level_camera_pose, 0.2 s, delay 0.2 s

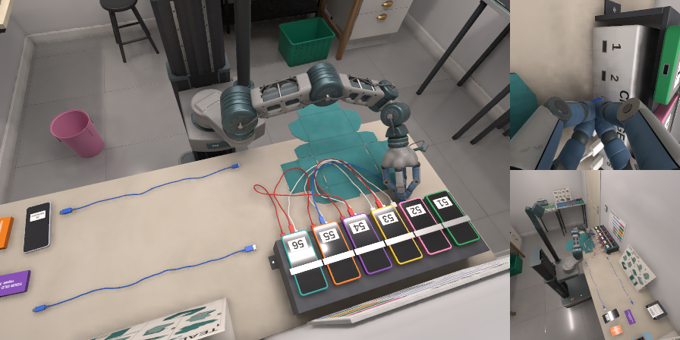R 510 806 387, 21 65 -73, -55 -54 -64, 0, tips 0 -9 158, 9 0 159, 0 9 159, -9 0 159. Base. Camera 1668, 2 86 50, 100 -2 0
R628701347521565427445446436000t500500500i500500500m500500500r500500500 B500500500

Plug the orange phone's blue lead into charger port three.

R628702344521564426445446437000t500526482i461500469m500462469r539500469
